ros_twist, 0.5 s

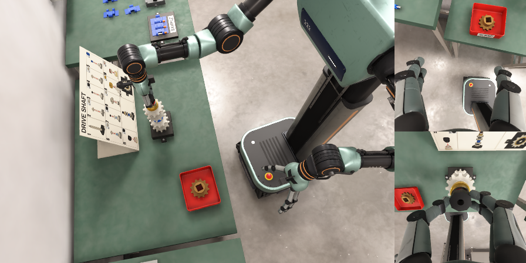R 643 -184 263, 0 0 -100, -11 -99 0, 34, tips 0 -27 145, 12 24 146, -12 25 146. L 331 280 203, 50 0 -87, 0 -100 0, 126, tips 0 75 145, 12 -74 147, -12 -74 147. Base. Camera 578 391 1155, -7 -39 -92, -94 32 -7

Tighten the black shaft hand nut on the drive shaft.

right_twist: {linear: {x: 0.001, y: 0.000, z: 0.000}, angular: {x: 0.00, y: 0.00, z: -1.92}}
right_gripper: {position: 0.019}
right_thumb: {thumb_x: 0.000, thumb_y: 0.004, thumb_z: -0.001}
right_index: {index_x: 0.000, index_y: -0.002, index_z: 0.000}
right_middle: {middle_x: 0.000, middle_y: 0.000, middle_z: 0.000}
left_twist: {linear: {x: 0.000, y: 0.000, z: 0.000}, angular: {x: 0.00, y: 0.00, z: 0.00}}
left_gripper: {position: 0.126}
left_thumb: {thumb_x: 0.000, thumb_y: 0.000, thumb_z: 0.000}
left_index: {index_x: 0.000, index_y: 0.000, index_z: 0.000}
left_middle: {middle_x: 0.000, middle_y: 0.000, middle_z: 0.000}
cmd_vel: {linear: {x: 0.000, y: 0.000}, angular: {z: 0.000}}
